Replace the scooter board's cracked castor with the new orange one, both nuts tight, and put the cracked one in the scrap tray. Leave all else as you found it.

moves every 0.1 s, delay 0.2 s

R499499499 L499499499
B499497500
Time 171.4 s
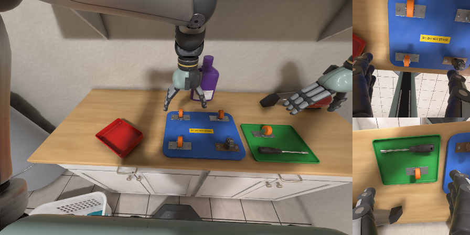C548 R621574327499600499400499505126t500425645i523574647m500574647r477574647e614493252 L504576337500600500600500495126t500576645i523426647m500426647r477426647e439492299

B496489500
B493478500
B490467500
B487458500
B484452500
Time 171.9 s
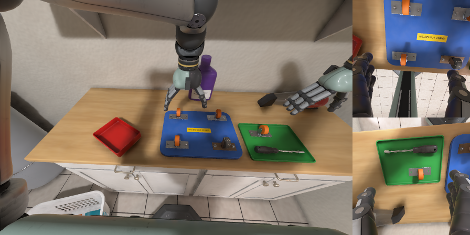C548 R622574327500600499400500505126t500425645i523574647m500574647r477574647e614493252 L505576337500600500600500495126t500576645i523426647m500426647r477426647e439492299

B482445500
B482443500
B481441500
L499500499 B482443500
B483447500
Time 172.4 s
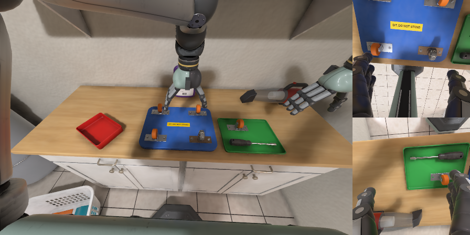C548 R621574327499600499400499505126t500425645i523574647m500574647r477574647e611493253 L504575337500600500600500495126t500576645i523426647m500426647r477426647e436492300

B484451500
B486458500
B490467500
B493477500
B496489500
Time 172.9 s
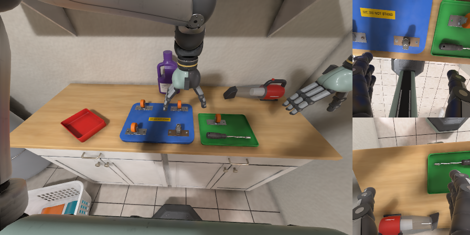C548 R621574328499600499400499505126t500425645i523574647m500574647r477574647e611493254 L504576337500600500600500495126t500576645i523426647m500426647r477426647e436492300

hold
hold
hold
hold
hold
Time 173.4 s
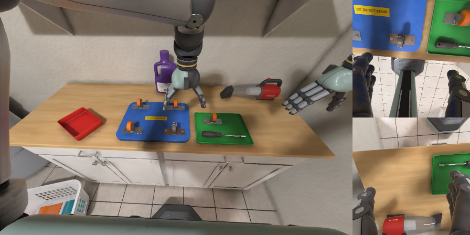C548 R621574328500600499400500505126t500425645i523574647m500574647r477574647e614493252 L504576337500600500600500495126t500576645i523426647m500426647r477426647e439492299

hold
hold
hold
L498499499
R500499498
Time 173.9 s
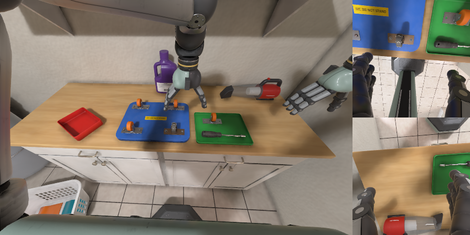C548 R621574327499600499400499505126t500425645i523574647m500574647r477574647e613493252 L504576337500600500600500495126t500576645i523426647m500426647r477426647e439492299

R503499498501500500500
R504498497502500501500
R505498496502501501500
R507497495502501501500
R509497494503501501500
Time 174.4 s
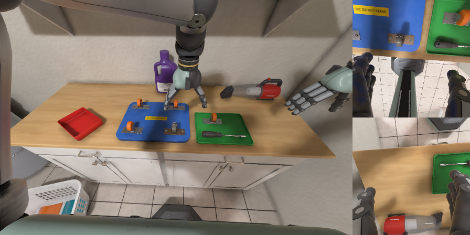C548 R622574327498600501400498505126t500425645i523574647m500574647r477574647e615494251 L504576337500600500600500495126t500576645i523426647m500426647r477426647e439492299

R511498493504501502500e507504488
R513498492505501502500e508505486
R514499492505500503500e509507485
R513500492506500503500e511509484
R514501492506500503500e512511482
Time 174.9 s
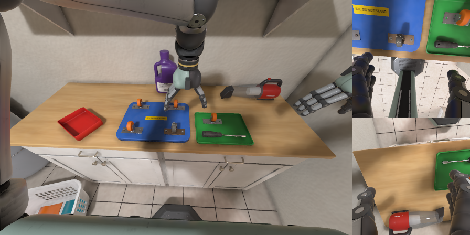C548 R629573324495600508400495507126t500425645i523574647m500574647r477574647e619496244 L504576337500600500600500495126t500576645i523426647m500426647r477426647e439492299

R513503492507500504500e513513482
R513505492507500504500
R512507492507500504500
R509509494508499505500
R507511496508498505500
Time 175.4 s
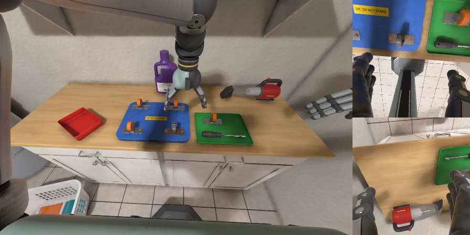C548 R636576321488597520401487505126t500425645i523574647m500574647r477574647e625503233 L504576337500600500600500495126t500576645i523426647m500426647r477426647e439492299

R504513497508498506500
R500516499508497506500
R495519501508496507500
R490520504507495507500
R484523506506494508500e510531499
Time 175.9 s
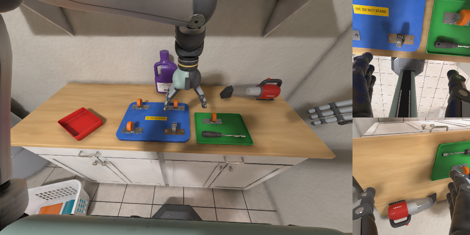C548 R638584320476591533403475498126t500425645i523574647m500574647r477574647e633518224 L504576337500600500600500495126t500576645i523426647m500426647r477426647e439492299

R478525508506493508500e510535504
R472524510505492508500e510538507
R466522512504491508500e508535513
R460521514504490508500e506534517
R454519515504488507500e504533522
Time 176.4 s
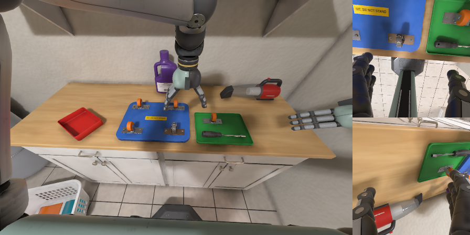C548 R627597326458582539409462482126t500425645i523574647m500574647r477574647e638535223 L504576337500600500600500495126t500576645i523426647m500426647r477426647e439492299

R449515517504486507500e502531527
R446511518504485506500e500529530
R444508517505484504500e498524533
R442503516505483502500e496517536
R443500514505483501500e494509537
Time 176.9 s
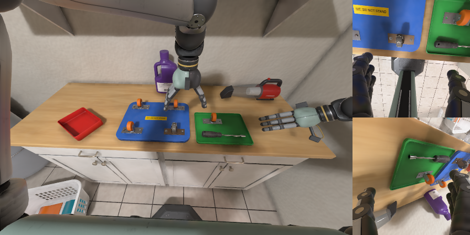C548 R600606335439573531422453458126t500425645i523574647m500574647r477574647e640552234 L504576337500600500600500495126t500576645i523426647m500426647r477426647e439492299

R440495512505482500500e491506540
R443494509505482498500e489501540
R447495505505482496500e489495540
R451493502504482495500e486491540
R455493499504482494500e485486538
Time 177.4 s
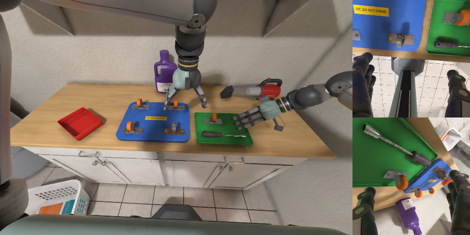C548 R569605342432571516441459430126t500425645i523574647m500574647r477574647e637557255 L504576337500600500600500495126t500576645i523426647m500426647r477426647e439492299

R459494496504483492500e484480534
R464494494504484491500e483478531
R470494494504485490500e481476529
R477495494504486489500e480473526
R482496493504487488500e480471522
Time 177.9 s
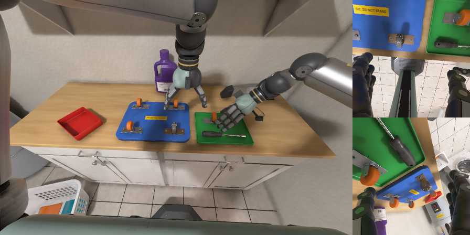C548 R548602341440580500462471412126t500425645i523574647m500574647r477574647e629548273 L504575337500600500600500495126t500576645i523426647m500426647r477426647e439492298

R487496494504488488500e480469518
R492495495503489488500e479469516
R496494495503490488500e479469513
R499495496504492488500e480471509
R502495497504493488500e481472507
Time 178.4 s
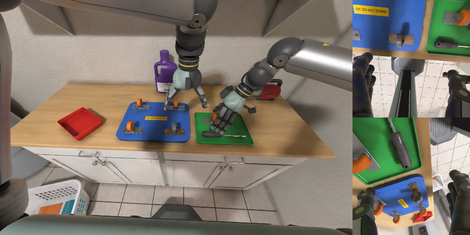C548 R542600338460591494479484404126t500425645i523574647m500574647r477574647e619532284 L504576337500600500600500495126t500576645i523426647m500426647r477426647e439492299

R505494497503493488500e481474506
R506493498503494488500e481474504
R507494499503496489500e482476502
R508493499503497490500e484478500
R508493499502497492500e487482499
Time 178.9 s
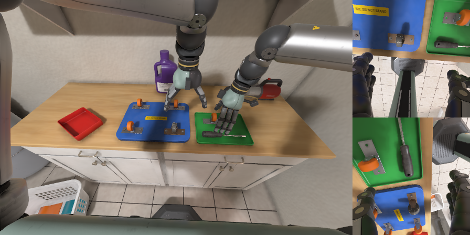C548 R545598338482598496489494401126t500425645i523574647m500574647r477574647e610517286 L505576337500600500600500495126t500576645i523426647m500426647r477426647e439492299

R507493499502497493500e488484499
R507494500502498493500e489486500
R506495500501499494500e490489500
R504495499501499496500e492492500
R503496499501500497500e495495500
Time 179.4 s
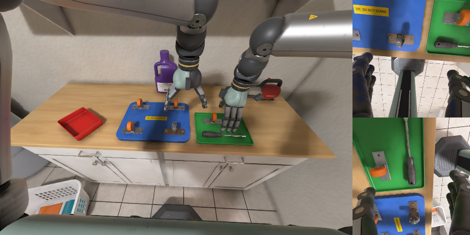C548 R550595338496600499493499400126t500425645i523574647m500574647r477574647e604507285 L505576337500600500600500495126t500576645i523426647m500426647r477426647e439492299

R501498499501500498500e496496501
R500499498
hold
R499499499
hold
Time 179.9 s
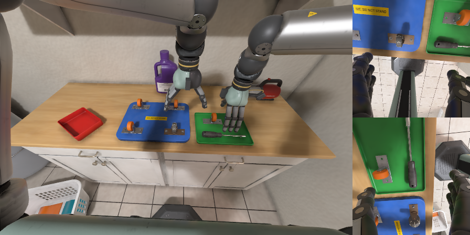C548 R552594338500600500494500400126t500425645i523574647m500574647r477574647e602504284 L505576337500600500600500495126t500576645i523426647m500426647r477426647e439492299

hold
hold
hold
R498498498
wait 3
R499505498t500503500i500497500m500497500r500497500
R499513498t500506500i500494500m500494500r500494500
R499524499t500509500i500491500m500491500r500491500
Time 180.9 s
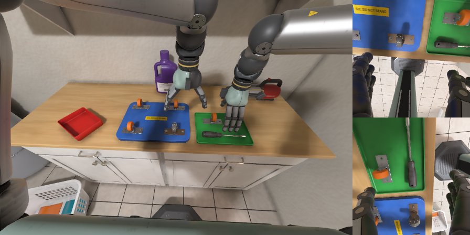C548 R551594338500600500494500400126t500425645i523574647m500574647r477574647e602504284 L505576337500600500600500495126t500576645i523426647m500426647r477426647e439492299

R499532500t500510500i500490500m500490500r500490500
R499536500t500510500i500490500m500490500r500490500
R499535499t500508499i500489499m500489499r500489499
R499526498t500506499i500489499m500489499r500489499
R499516498t500506500i500489500m500489500r500489500e497507506
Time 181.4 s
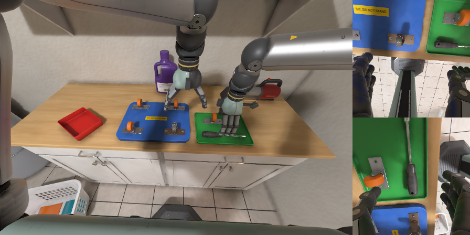C548 R551608338500600500494500400106t500437646i523561647m500561647r477561647e603511289 L505576337500600500600500495126t500576645i523426647m500426647r477426647e439492299

R499507499t500507500i500490500m500490500r500490500
Rt500508499i500489500m500489500r500489500
Rt500509500i500489500m500489500r500489500
Rt500510500i500495500m500495500r500495500
Rt500510500i500495500m500495500r500495500
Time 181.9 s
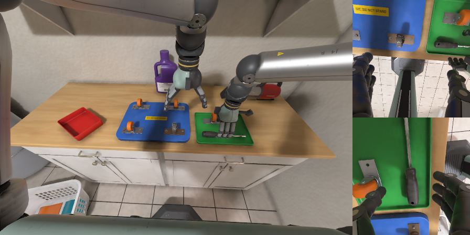C548 R551616338500600500494500400081t500446645i523544646m500544646r477544646e603514291 L505576337500600500600500495126t500576645i523426647m500426647r477426647e439492299

Rt500510500
Rt500509500i500497500m500497500r500497500
Rt500502500i500496500m500496500r500496500
Rt500509498i500493499m500493499r500493499
R498505499t500502500i500499500m500499500r500499500
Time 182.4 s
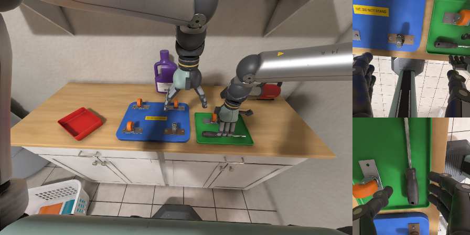C548 R551616338500600500494500400060t500459645i523537646m500537646r477537646e603514291 L505576337500600500600500495126t500576645i523426647m500426647r477426647e439492299

R495516500t500502500i500502500m500502500r500502500
R493526500
R494531500
R497527500e498521511
R499517499e501518507
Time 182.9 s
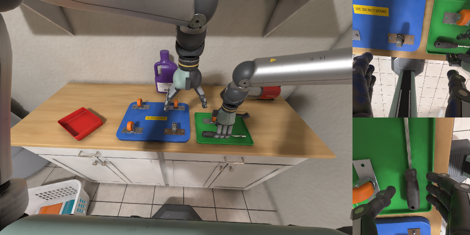C548 R550623338500600500494500400054t500463645i523535646m500535646r477535646e602518294 L505576337500600500600500495126t500576645i523426647m500426647r477426647e439492299

R499507499e501511504 L499499498
Re500506503
Rt500503500i500497500m500497500r500497500
Rt500505500i500496500m500496500r500495500
Rm500496500
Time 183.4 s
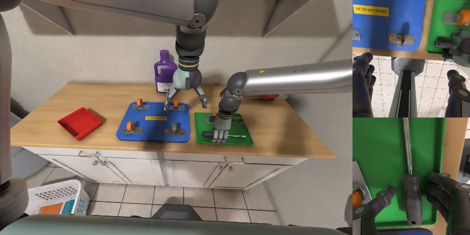C548 R549631338500600500494500400055t500463645i523535646m500535646r477535646e602525298 L505576337500600500600500495126t500576645i523426647m500426647r477426647e439492299

Rt500505500i500496500m500496500r500495500
Rt500505500i500496500m500495500
Rt500505500r500495500
Rt500505500i500496501
Rt500505499m500496500r500495500
Rt500505499i500496500m500496500r500495500
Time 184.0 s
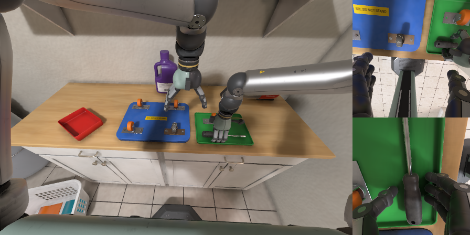C548 R549631338500600500494500400047t500467645i523532646m500532646r477530646e602525298 L505576337500600500600500495126t500576645i523426647m500426647r477426647e439492299

R500502499t500505500i500495500m500496500r500496500
Rt500504500m500496500r500496500
Rt500504500m500496500r500496500
Rt500504500m500496500r500495500
Rt500504500i500495500m500496500r500500501
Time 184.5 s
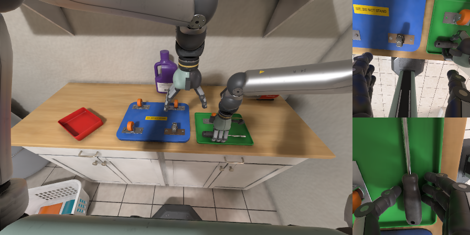C548 R549631338500600500494500400036t500473645i523531646m500526646r477524646e602525298 L505576337500600500600500495126t500576645i523426647m500426647r477426647e440492299

Rt500504500m500496500r500501500
Rt500504500m500496500
Rt500504500m500496500
Rt500504500m500499500
Rt500505500m500501500
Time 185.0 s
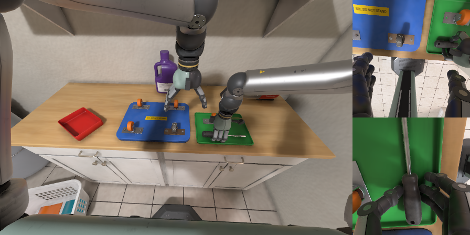C548 R549631338500600499494499400026t500478645i523531647m500521646r477524647e602525298 L505576337500600500600500495126t500576645i523426647m500426647r477426647e440492299

Rt500499500
Rt500501500i500499500
Rt500509497i500495499m500494499r500495499
Rt500517493i500491498m500490497r500491497
Rt500522490i500487497m500487496r500488496
Rt500520491r500488497
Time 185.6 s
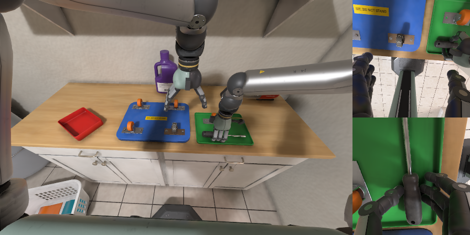C548 R549631338500600500494500400025t500479645i523531647m500522647r477525647e602525298 L505576337500600500600500495126t500576645i523426647m500426647r477426647e440492299

Rt500518492i500494499m500486496r500487497
hold
hold
R499494500 Lt500496500i500504500m500504500r500504500
R499484500 Lt500493500i500507500m500507500r500507500
R499469499500499502500t500515494i500496499m500487496r500489497 Lt500490500i500509500m500509500r500509500
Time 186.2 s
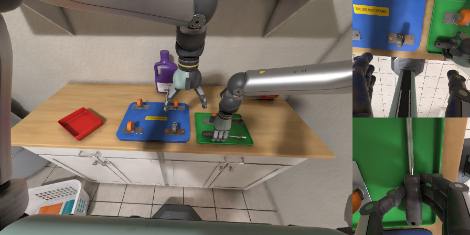C548 R549631338500600500494500400021t500483643i523523645m500522646r477524646e603525298 L505576337500600500600500495126t500576645i523426647m500426647r477426647e440492299

R498458497501499504500t500511496i500498500m500489497r500491498 Lt500490500i500510500m500510500r500510500
R492454496501500508500t500514495i500497499m500488497r500490497 Lt500491500i500510500m500510500r500510500
R486455495500500511500t500516494i500496499m500487497r500489497e513488482 L498498498500500499500t500492500i500511500m500511500r500511500
R481458495500500512500t500518492i500494498m500486496r500488497e510490484 L493494498500500493500t500494500i500511500m500511500r500511500
R476459495500499513500e509493486 L486488498500500486500t500494500i500511500m500511500r500511500
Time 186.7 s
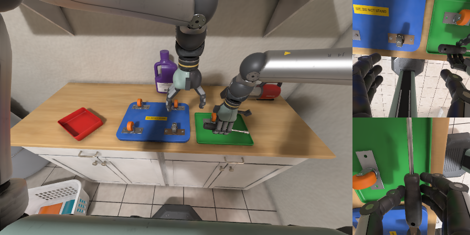C548 R547612338491600501494500400021t500482644i523523645m500521646r477523646e607519291 L504576336500600500600500495103t500562646i523441647m500441647r477441647e439492299

R474463494500499512500t500519492i500494498m500485495r500487497 L477480497499500479500t500493500i500511500m500511500r500511500e428510497
R476467494500500510500 L472475495499500473500t500492499i500511500m500511500r500511500e414519491
R477470494500500510500 L471473494499500469500t500491499i500511500m500511500r500511500e409533487
R477470494501500511500 L471473494498500466500t500491500i500505500m500505500r500505500e410547481
R476471494501500511500 L474475495498500466500t500490500i500505500m500505500r500505500
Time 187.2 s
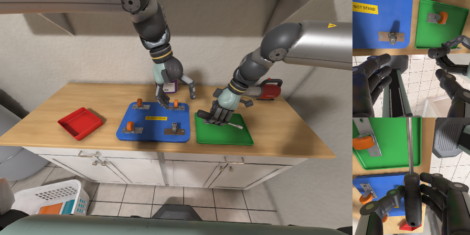C548 R534592335469595501495500400021t500483644i523523645m500521647r477523646e612515283 L496566335535594499594465495077t500553645i523458647m500458647r477458647e410496297

R474470493500499511500 L484484495499500468500t500490500
R473471494500499511500 L497495496499500472500t500495500i500500499m500500499r500500499
R479477495500500509500 L507503497499500480500t500496499i500505499m500505499r500505499
R488485496500500507500 L512506499499500489500t500499500i500501500m500501500r500501500
R495493497 L510504499t500496499
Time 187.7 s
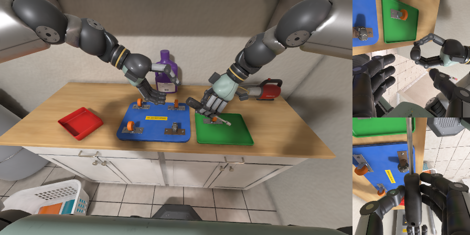C548 R521577333451587502495500400021t500483644i523523645m500521647r477523646e616516281 L489558333580560497560420497061t500542645i523463646m500463646r477463646e373523287

Lt500493499i500502500m500502500r500502500
Lt500487498i500506499m500506499r500506499
Lt500499500i500499500m500499500r500499500
R500499499
hold
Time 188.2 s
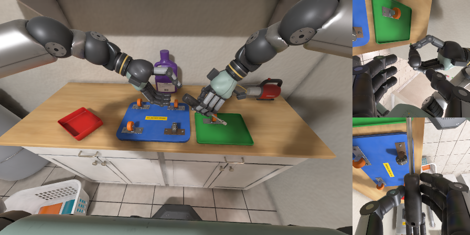C548 R518574332447585502495500400021t500483644i523523645m500521647r477523646e616517280 L492559333583556496556417497047t500533644i523468646m500468646r477468646e370528287

R502499500
L501499498
R501499499
L500499498
hold
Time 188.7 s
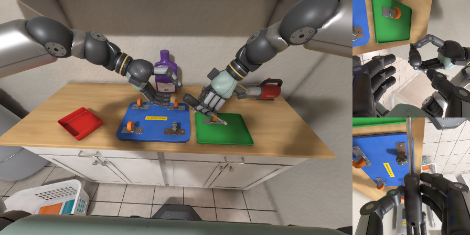C548 R518574332447585502495500400021t500483644i523523645m500521647r477523646e616517280 L492559333583556496556417497055t500537644i523464646m500464646r477464646e370528287

hold
L507499498500500499500
L514500498500500498500
L522503498500500498500
L526506499
L527510499500500499500e515499517
